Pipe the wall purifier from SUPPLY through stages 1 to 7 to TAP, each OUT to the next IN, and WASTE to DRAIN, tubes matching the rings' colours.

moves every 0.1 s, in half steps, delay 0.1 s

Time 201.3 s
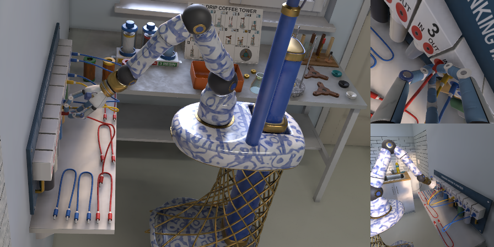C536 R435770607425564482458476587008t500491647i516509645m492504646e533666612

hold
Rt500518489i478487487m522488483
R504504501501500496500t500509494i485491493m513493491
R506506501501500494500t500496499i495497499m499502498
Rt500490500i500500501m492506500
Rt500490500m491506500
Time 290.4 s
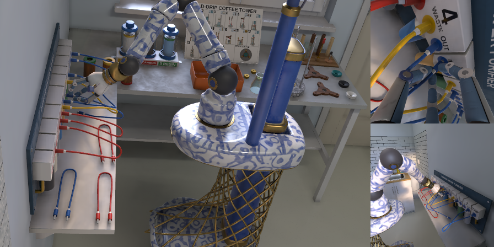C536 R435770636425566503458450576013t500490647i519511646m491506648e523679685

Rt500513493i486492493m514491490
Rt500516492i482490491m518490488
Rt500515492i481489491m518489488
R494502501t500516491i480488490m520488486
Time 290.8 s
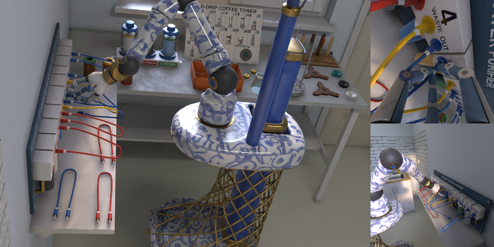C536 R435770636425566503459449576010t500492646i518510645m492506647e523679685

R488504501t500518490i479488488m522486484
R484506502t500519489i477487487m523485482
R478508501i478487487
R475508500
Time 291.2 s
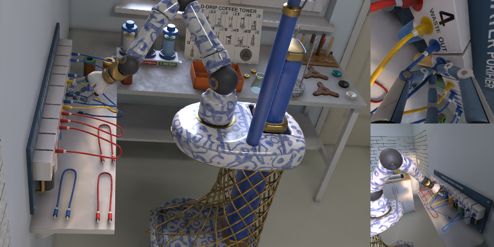C536 R434770636424565503459449576008t500492646i516509645m492505646e523680685

R471508500
R473510500
R474510502
R474510502
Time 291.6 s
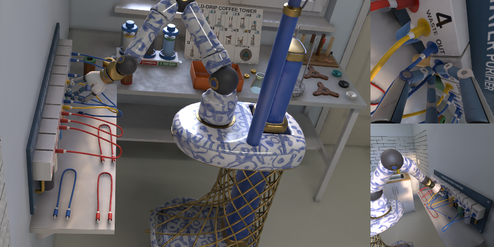C536 R432769636424565502459449576008t500491647i515509643m490503646e522680684

R472510502
hold
hold
R480510503
R488510503
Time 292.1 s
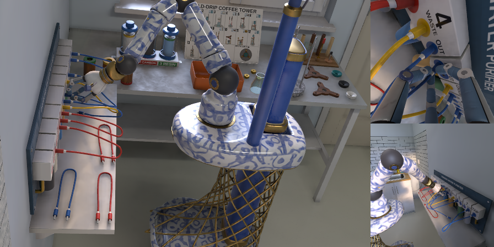C536 R432769636424565502458449576008t500491647i514508643m490502646e522681684

R497510503
R503508503
R505508503
R505508503
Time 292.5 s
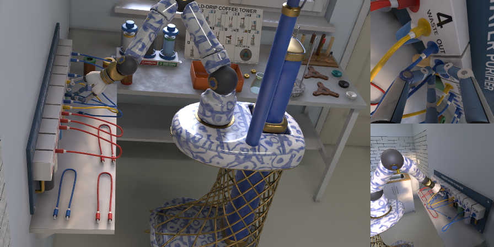C536 R433770636424565502459449576008t500491647i515509644m491503646e522680685

hold
R503506503
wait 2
R500500500500500500500
hold
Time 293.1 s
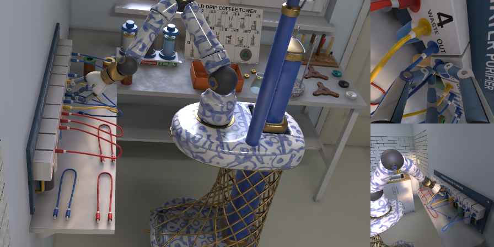C536 R433770636424565502459449576008t500492647i516510644m491504647e523680685

hold
hold
R500500500500500500500
hold
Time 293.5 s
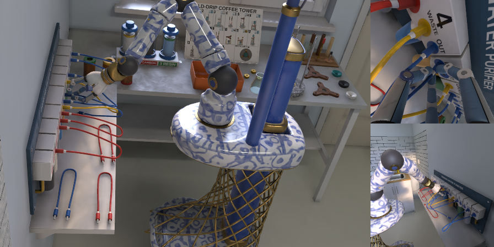C536 R433769636423564502459449576008t500492647i515509644m491504647e523681685

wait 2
Ri480488488m524488482
R502504501501500496500t500511493i485491493m516492489
R505508503501502494500t500498498i495496499m502500497
R505508503501502494500t500490500i501500502m493505500
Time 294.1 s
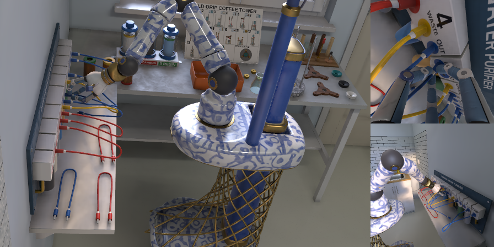C536 R433769636423564502459448575008t500492647i515510645m491504647e522681685

Rt500489500i501500502m492505500
Rt500490501m492505501
Rt500493501m496502501
Rt500495500m499501500
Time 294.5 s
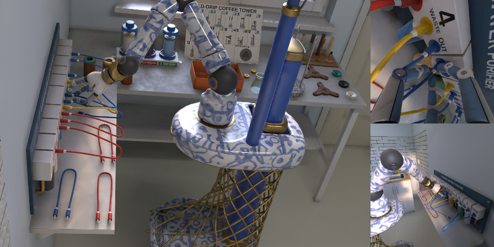C536 R434770636424565503459449576023t500482646i518510647m484509647e523680685

R499504502500500498500t500497500i498499500m501500500
R500504502i497499500
Rt500499501i496499500
R502500500t500500501
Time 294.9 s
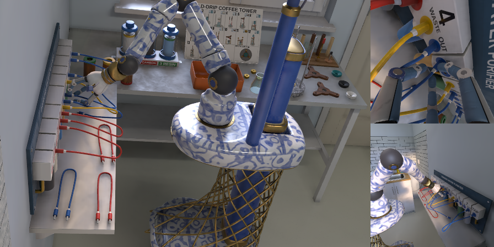C536 R434770636425566502458449576026t500478646i519510648m483510647e523680685

R506496501499502496500i495498499
R511486504499504488500t500501500
R518474506497506478500t500501500i495498498
R524464517494512464500t500502500i499500499e542452468
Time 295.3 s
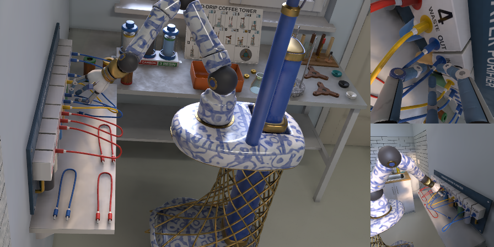C536 R436768637429570503457452577023t500479647i515509647m483510647e525677683

R527462529492516455500i501501500e535472490
R523474546490518449500i502501500e514506524
R519488563490516447500e490534545
R517498574489516445500e476548549
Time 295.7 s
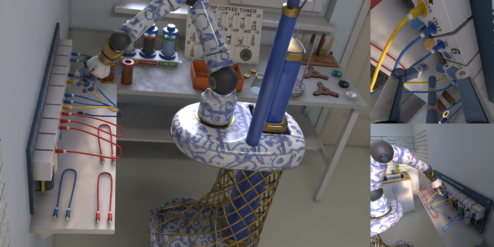C536 R441762645455589506454471584022t500480647i515509646m484510647e532671681

R518500576490518447500i501500500e468552540
R518502576489520451500e468550532
R518502578486524458500e473544527
R520502577482530467500e490536529
